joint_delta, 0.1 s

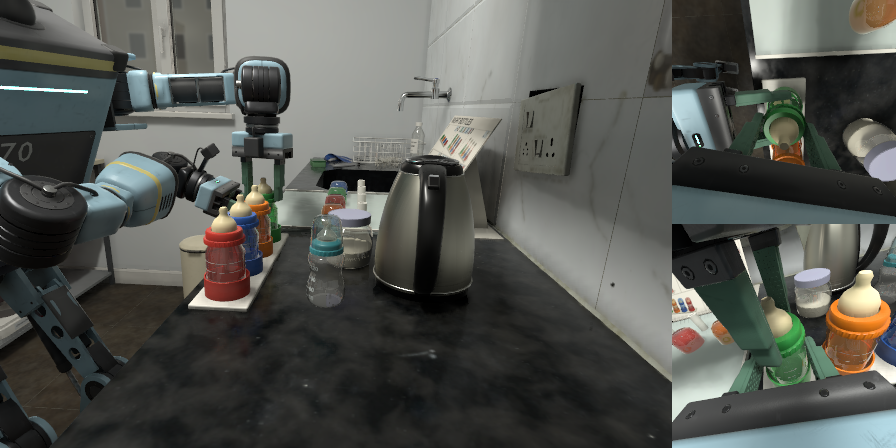R joints 83 -6 -90 97 -12 -91 84, 496 157 66, 92 19 -35, 20 -98 0, 55. L joints 121 37 -94 103 -86 88 -27, 499 157 106, 0 -1 -100, 100 -5 0, 56. Torso joints 414. Base. Camera 856 -582 276, -25 93 -27, 96 27 3

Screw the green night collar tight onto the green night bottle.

R499501502500505502500490 L500501496504492494225490 B500500500
